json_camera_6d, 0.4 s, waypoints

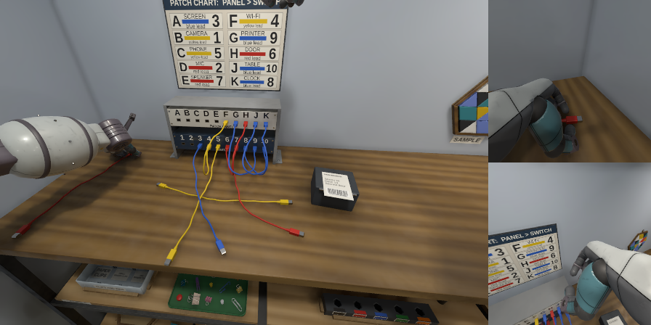R 74 -360 461, -38 48 79, 71 -39 58, 14, tips 24 34 133, 26 82 136, 9 54 93. L -500 -35 872, 14 38 91, 98 11 -19, 16, tips 24 -32 134, 26 -83 135, 8 -54 93. Base. Head -5 34. Camera 459, 0 -83 -56
{"right": {"position": [0.074, -0.360, 0.461], "rotation": [-0.592, -0.782, 0.196, 0.711, -0.393, 0.583], "gripper": 0.014, "thumb": [0.024, 0.034, 0.133], "index": [0.026, 0.082, 0.136], "middle": [0.009, 0.054, 0.093]}, "left": {"position": [-0.500, -0.035, 0.872], "rotation": [0.172, -0.917, 0.359, 0.975, 0.107, -0.193], "gripper": 0.016, "thumb": [0.024, -0.032, 0.134], "index": [0.026, -0.083, 0.135], "middle": [0.008, -0.054, 0.093]}, "base": [0.000, 0.000, 0.000], "head": [-0.086, 0.592]}

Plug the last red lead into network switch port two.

{"right": {"position": [0.074, -0.361, 0.461], "rotation": [-0.592, -0.782, 0.196, 0.712, -0.394, 0.582], "gripper": 0.013, "thumb": [0.024, 0.035, 0.133], "index": [0.025, 0.082, 0.135], "middle": [0.008, 0.055, 0.093]}, "left": {"position": [-0.500, -0.031, 0.875], "rotation": [0.173, -0.917, 0.359, 0.975, 0.108, -0.193], "gripper": 0.014, "thumb": [0.024, -0.034, 0.133], "index": [0.026, -0.082, 0.135], "middle": [0.008, -0.055, 0.093]}, "base": [0.000, 0.000, 0.000], "head": [-0.085, 0.592]}
